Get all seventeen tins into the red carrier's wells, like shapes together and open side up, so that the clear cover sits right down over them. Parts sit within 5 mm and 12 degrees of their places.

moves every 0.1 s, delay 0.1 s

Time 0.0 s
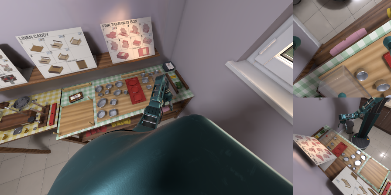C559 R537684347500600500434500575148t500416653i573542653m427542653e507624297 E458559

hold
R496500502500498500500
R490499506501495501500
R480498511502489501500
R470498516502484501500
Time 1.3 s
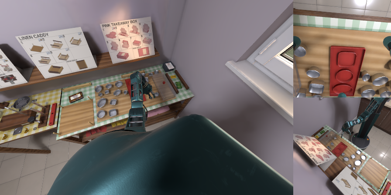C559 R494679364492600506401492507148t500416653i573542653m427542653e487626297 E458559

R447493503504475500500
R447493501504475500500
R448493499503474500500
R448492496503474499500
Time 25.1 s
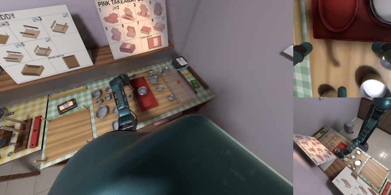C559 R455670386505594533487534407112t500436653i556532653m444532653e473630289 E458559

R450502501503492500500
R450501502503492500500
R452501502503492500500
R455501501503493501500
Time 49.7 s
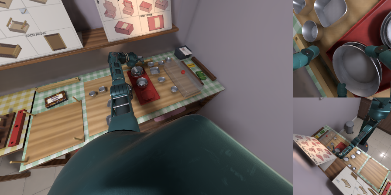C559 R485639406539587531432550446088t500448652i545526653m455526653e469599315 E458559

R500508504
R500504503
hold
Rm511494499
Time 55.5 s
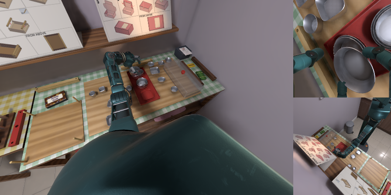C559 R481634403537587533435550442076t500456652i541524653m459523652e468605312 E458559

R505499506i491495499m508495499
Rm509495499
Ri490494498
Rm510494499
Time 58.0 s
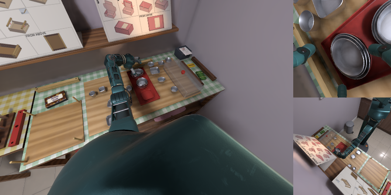C559 R477638401535587535438549439101t500441652i551529653m449529653e467609308 E458559

R462495463499486501500
R462495463499486500500
R462494463499486500500
R462495463498486501500
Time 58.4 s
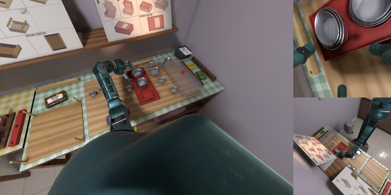C559 R461635385527587541452549427102t500441652i551530652m449529652e464622296 E458559

R462495463498486501500
R461495463499486500500
R461494463499485500500
R462494463498485501500
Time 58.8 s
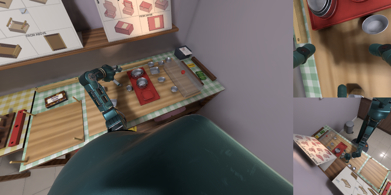C559 R446633371518588544466547418102t500441652i551530652m449529652e460628285 E458559

R462495463498486501500
R462495463499486500500
R461495463499486500500
R461495463498486500500
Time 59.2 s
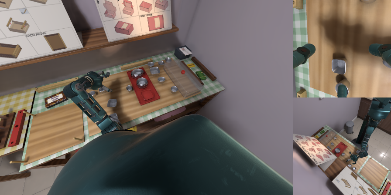C559 R426630353507589545488546412102t500441652i551530652m449529652e455631276 E458559

R462494464498485500500
R462494464498485501500
R462495463499486500500
R462495463499486500500
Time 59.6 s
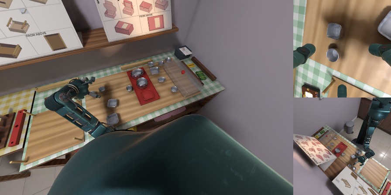C559 R411628339498590544505544411102t500441652i551530652m449529652e450631270 E458559

R462494463498485500500
R462494464498485500500
R462495464499486500500
R462495464499486500500
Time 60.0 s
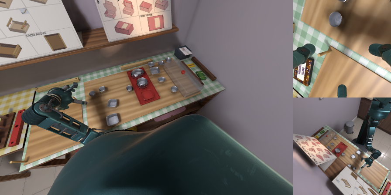C559 R392626321488590541527543414102t500441652i551530652m449529652e444629263 E458559

R462494463499485500500
R462494463499485500500
R461494464499486500500
R462495464498486500500
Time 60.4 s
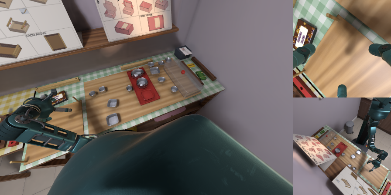C559 R374623305480591537545542421102t500441652i551530652m449529652e437626257 E458559

R462495464498485500500
R462494464499485500500
R464494466499486500500
R468495469499488500500
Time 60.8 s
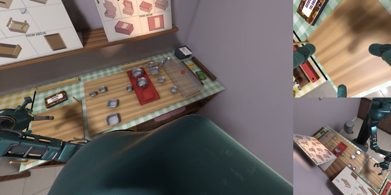C559 R357621289474592530562540432102t500441652i551530652m449529652e430621252 E458559

R476496476499491500500
R483497484500493501500
R492499492
hold
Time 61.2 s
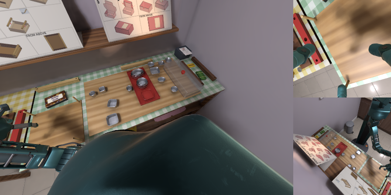C559 R346619278470592525571539442102t500441652i551530652m449529652e425616249 E458559

hold
hold
hold
hold
B499500497
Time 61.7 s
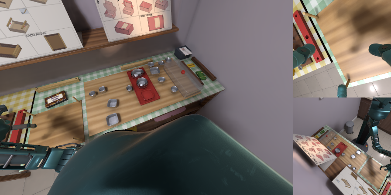C559 R345619278469592525571539442102t500441652i551530652m449529652e425616248 E458559

B498500491
B496500483
B494500476
R501499501 B492500470
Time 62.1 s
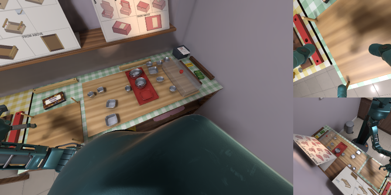C559 R345619278469592525571539442102t500441652i551530652m449529652e426616248 E458559

B491500464
R500500501 B489500458
B487501453
B486501447
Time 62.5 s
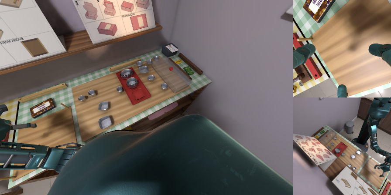C559 R345619278469592525571539442102t500441652i551530652m449529652e426616248 E458559

R501499500 B485501442
B484501438
B483501434
B482501429
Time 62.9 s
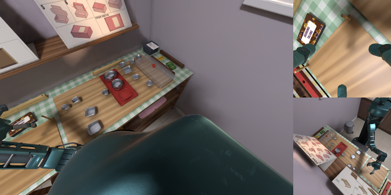C559 R345619278469592525571539442102t500441652i551530652m449529652e425616248 E458559

R501500501 B480501425
B479502422
B479502420
B479502420
